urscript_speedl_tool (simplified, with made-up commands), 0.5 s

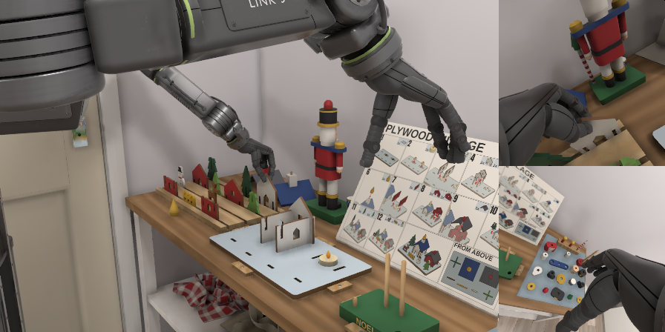R 176 163 603, 0 100 0, 98 0 21, 81, tips 13 -10 103, 18 89 104, 3 90 105, -11 90 102, -24 88 86. L 31 422 1385, 18 96 -20, -83 4 -55, 1, tips 12 -32 104, 20 -45 105, 5 -45 106, -8 -34 52, -17 -33 47. Base. Camera 1280, -1 27 96, 100 4 0

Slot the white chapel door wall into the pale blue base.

right: speedl(in_tool([0.000, 0.000, 0.000, 0.00, 0.00, 0.00]), a=5)
right: rq_move(0)
right: set_thumb([0.000, 0.000, 0.000])
right: set_index([0.000, 0.000, 0.000])
right: set_middle([0.000, 0.000, 0.000])
right: set_ring([0.000, 0.000, 0.000])
right: set_little([0.000, 0.000, 0.000])
left: speedl(in_tool([0.014, -0.002, -0.053, 0.00, 0.00, 0.00]), a=5)
left: rq_move(255)
left: set_thumb([0.000, 0.000, 0.000])
left: set_index([0.000, 0.000, 0.000])
left: set_middle([0.000, 0.000, 0.000])
left: set_ring([0.000, 0.000, -0.004])
left: set_little([-0.001, 0.000, -0.004])
set_base([0.000, 0.000, 0.000])
